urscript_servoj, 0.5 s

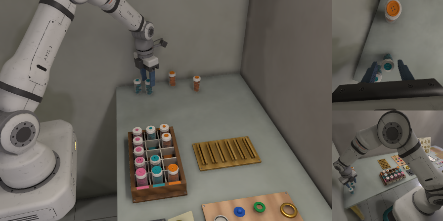R joints -45 42 93 0 44 20, 471 416 57, 1 0 -100, 43 -90 0, 50. Torso joints 464. Base. Camera 347 -622 704, 14 78 -61, 97 -22 -5
servoj([-0.7931, 0.7357, 1.6278, -0.0049, 0.7697, 0.3504])
rq_move(139)
set_torso([0.464])
set_base([0.000, 0.000, 0.0000])

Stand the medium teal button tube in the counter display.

servoj([-0.7930, 0.7540, 1.6285, -0.0051, 0.7505, 0.3585])
rq_move(197)
